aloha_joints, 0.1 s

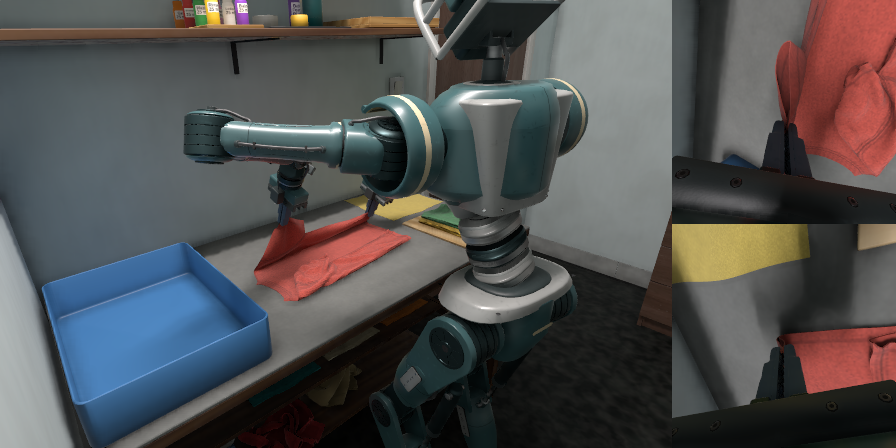R joints 69 27 -90 90 -128 68 -32, 538 -76 54, 38 7 -92, -90 -21 -38, 3. L joints 107 63 -122 123 -115 66 -11, 441 282 147, 36 8 -93, -91 -20 -36, 2. Torso joints 408. Base. Camera -517 669 570, 80 -46 -40, -51 -86 -4
[1.859, 1.104, -2.130, 2.155, -2.016, 1.152, -0.185, 0.02, 1.209, 0.465, -1.575, 1.572, -2.238, 1.189, -0.565, 0.03, 0.408, 0.000, 0.000, 0.000]

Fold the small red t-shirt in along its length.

[1.847, 1.142, -2.138, 2.254, -2.122, 1.177, -0.097, 0.03, 1.193, 0.500, -1.588, 1.647, -2.319, 1.176, -0.502, 0.04, 0.408, 0.000, 0.000, 0.000]
